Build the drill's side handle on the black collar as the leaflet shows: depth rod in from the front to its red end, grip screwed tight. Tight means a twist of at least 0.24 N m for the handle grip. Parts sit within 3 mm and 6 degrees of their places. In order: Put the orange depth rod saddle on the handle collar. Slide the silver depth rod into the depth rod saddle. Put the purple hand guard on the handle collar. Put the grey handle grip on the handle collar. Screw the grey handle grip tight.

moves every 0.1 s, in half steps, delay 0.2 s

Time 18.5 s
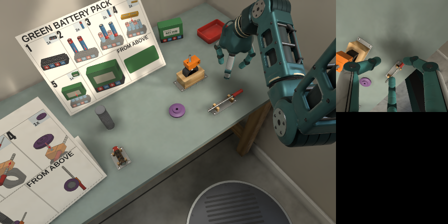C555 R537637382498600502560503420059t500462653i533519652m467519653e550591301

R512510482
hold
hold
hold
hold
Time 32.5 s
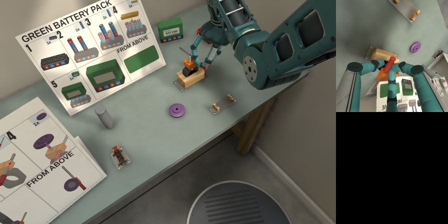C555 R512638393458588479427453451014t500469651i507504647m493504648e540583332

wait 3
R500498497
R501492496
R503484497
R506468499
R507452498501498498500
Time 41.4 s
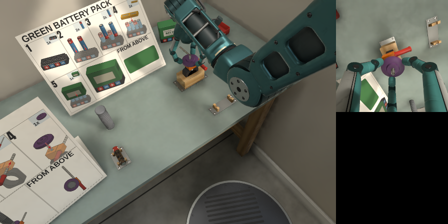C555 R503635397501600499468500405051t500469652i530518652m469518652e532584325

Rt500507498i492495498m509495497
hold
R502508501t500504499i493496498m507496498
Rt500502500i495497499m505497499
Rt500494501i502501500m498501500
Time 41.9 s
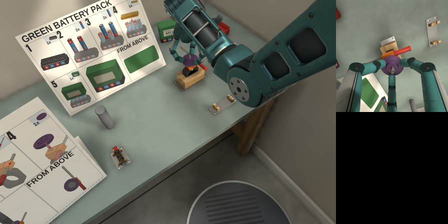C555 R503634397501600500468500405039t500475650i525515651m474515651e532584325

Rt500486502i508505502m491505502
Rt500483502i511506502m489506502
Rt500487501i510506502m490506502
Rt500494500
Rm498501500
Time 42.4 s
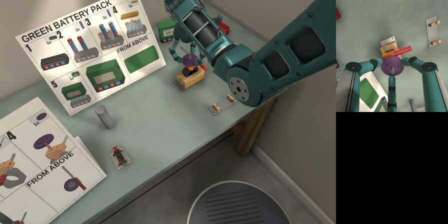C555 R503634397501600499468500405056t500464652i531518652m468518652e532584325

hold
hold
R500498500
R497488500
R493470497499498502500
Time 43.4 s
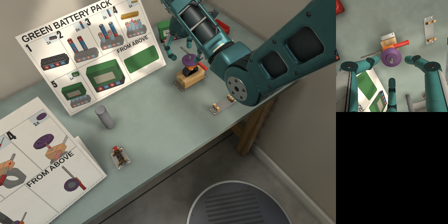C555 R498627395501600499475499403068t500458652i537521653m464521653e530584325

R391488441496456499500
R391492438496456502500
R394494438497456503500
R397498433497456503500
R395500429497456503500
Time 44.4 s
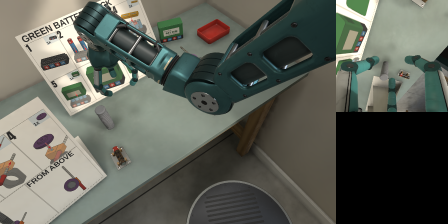C555 R447622364502600497548496412068t500458652i537521653m464521653e509578317

R459526462503478503500
R478516480502488504500
R492508494
hold
R502500501500500500500
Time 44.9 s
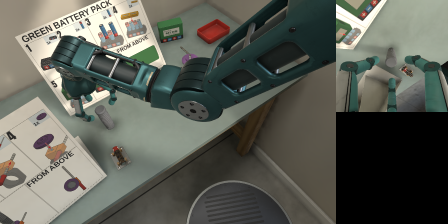C555 R430630349501600500571499430068t500458652i537521653m464521653e504576313

hold
Rt500505500i495497500m505497500
R500502503
R502508504
R502520507500502500500t500502500i496498499m503498499
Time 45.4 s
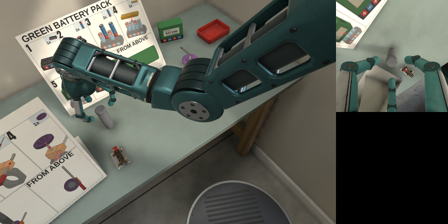C555 R430630349500600500572500430064t500460652i535520653m465520653e504576313

R502544507t500504499i495497498m505497498
R501568506t500501500i499500500m501500500
R500578503
R499574502m498501501
R497556500
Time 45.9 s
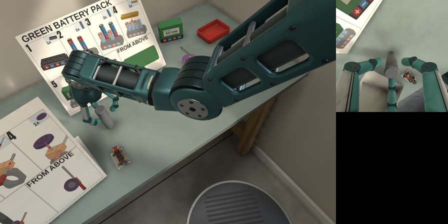C555 R430641350501600500571499430053t500464652i530517652m470517652e503576314

R500532500
R500512500
hold
hold
hold
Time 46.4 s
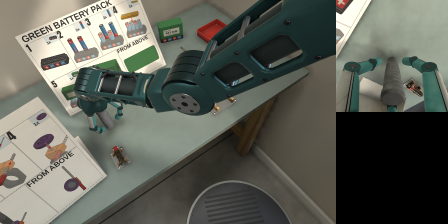C555 R430652350501600500571499430055t500464652i531518653m469518652e501573315

hold
Rt500505500i495497500m504498500
hold
Rm504498500
Rt500505500i495497500m504498500
Ri495497500m504498500
Rt500504500i495497500m504498500
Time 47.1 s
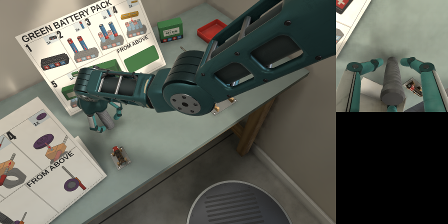C555 R430652350500600500571500430046t500468652i527515653m472516652e501574315

Rt500504500i495497500m504498500
Rt500504500i495497500m504498500
Rt500504500i495497500m504498500
Rt500504500i498499499m504498500
Rt500504500i500500499m500500499
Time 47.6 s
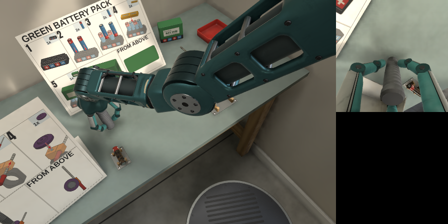C555 R430652350500600500571500430033t500475652i520512653m478513652e501574315

Rt500504500i500500499m500500499
Rt500501499i496497498m504498498
Rt500504498i490494496m510494497
Rt500508496i485491493m515492494
Rt500510496i485491493m515492494
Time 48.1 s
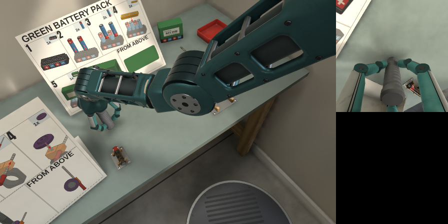C555 R430652350500600500571500430030t500479653i520511653m478513652e501574315

hold
R500498500
R500490500
R501478498
R505462504500502500500
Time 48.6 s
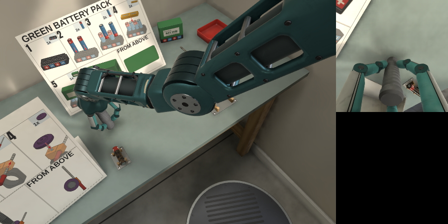C555 R430652350500600500571500430026t500479652i518510652m480512652e501574315

R512446517500504500500
R527438540498510499500
R540438565500516497500
R550448584498520496500
R560456594498522496500
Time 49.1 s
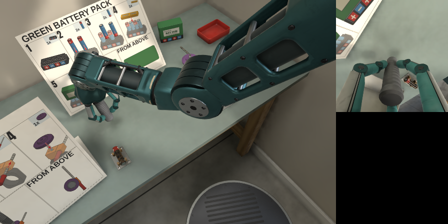C555 R432641354500600500568500427026t500479652i518510652m480512652e505576315

R566460599500522497500
R569460599501522498500
R572460596500522500500
R574462593500522500500
R575464589502522501500
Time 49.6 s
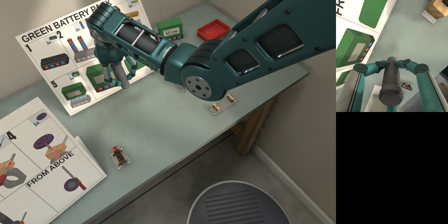C555 R448629379502600499553498415026t500479652i518510652m480512652e510576325

R571464580503520503500
R560470563503514500500
R542476544503510500500
R522486523
R509492508
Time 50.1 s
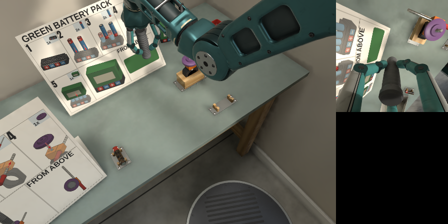C555 R467619400500600499537499407026t500479652i518510652m480512652e516574335

R502498501
hold
hold
B497500496
B488500482
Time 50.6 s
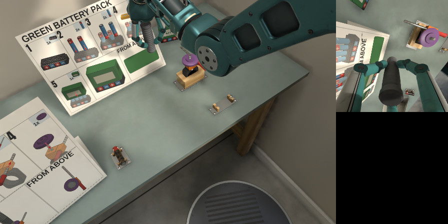C555 R470618404500600500535500406026t500479652i518510652m480512652e517574337

R501498498500502500500t500510496i487493494 B476501463
R505494494 B466502446
B461502440
B462502443
B469501452
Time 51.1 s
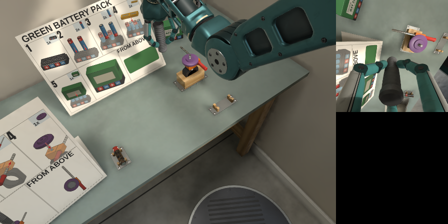C555 R483618403501600500525499403026t500479652i518510652m480512652e523574331

B480501469
hold
R494506511
R498504506
hold
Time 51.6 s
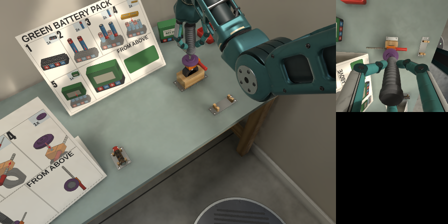C555 R504617396500600500510500401026t500479652i518510652m480512652e533574321

hold
hold
hold
hold
hold
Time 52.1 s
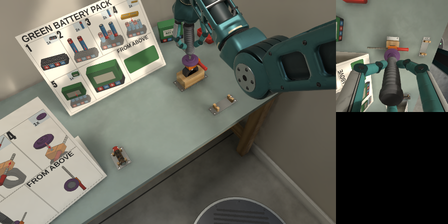C555 R503617397500600500511500401026t500479652i518510652m480512652e532574321

hold
hold
R501498496
R501502496502500501500
R501508498500500503500
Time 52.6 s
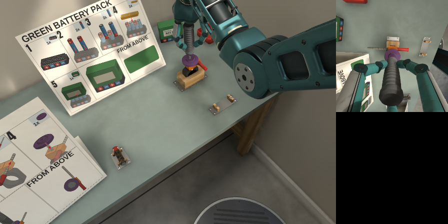C555 R503618397500600500511500401026t500479652i518510652m480512652e533574321

R500512500
R500516500
R500518500
R501516498
R501514498
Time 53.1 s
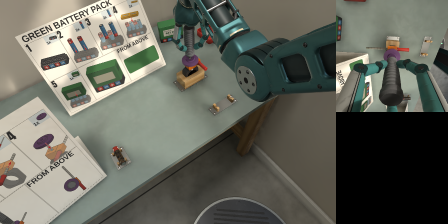C555 R503620397499600500511500401026t500479652i518510652m480512652e533574320

R500510500500504500500
R500504500497526500500
R500502500492552501500
R500502500486580502500
R500504500485600503500
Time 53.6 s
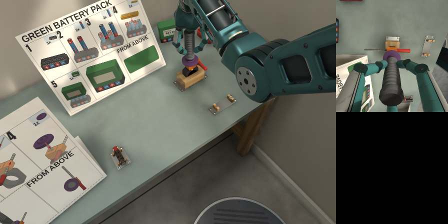C555 R503623397499600499503499400026t500479652i518510652m480512652e533574320

R500504500484610507500
R500502500484614510500
R500502500487614513500i486493494m515491493
R500502500490612515500i486493493
R500502497493612518500i486493493
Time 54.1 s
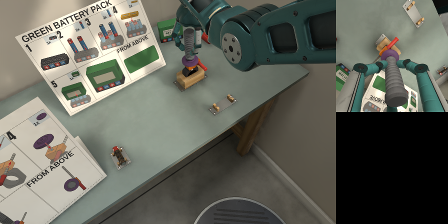C555 R503623397488599491425485435026t500480651i518510652m480512653e526563331

R498504496498612519500t500508497i485493493m516491492
R497504497499614514500i485493493
R497504497500610510500i485493493
R496502499499592504500i484493492
R494502501500568503500i484493492
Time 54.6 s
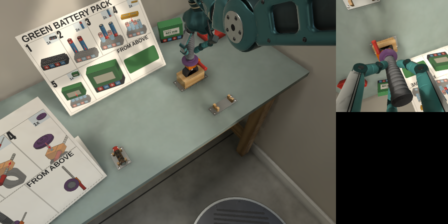C555 R503623396474596510409472530026t500481650i518511653m479512653e528559336

R495502503500538503500i484494492m517491491
Ri484494492m517491491
R496502505t500507498i484494492m517491491
R496502505502500504500i484494493m516492492
Ri484494492m516492492
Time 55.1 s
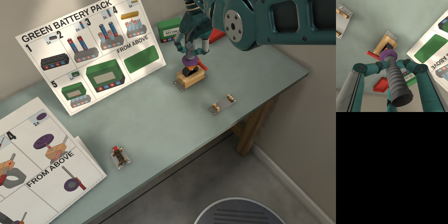C555 R503623396482596521437472572026t500481650i518511653m479512653e528559336

Ri484494492m517492491
R496504505t500505499i487496495m513494494
R496504505502496504500t500502499i496499498m505498498
R496502505502492504500t500499500i501500500m499500500
R498502506502476501500t500499500i501501500m499501500
R499504504502456501500t500498500i501501500m498501500
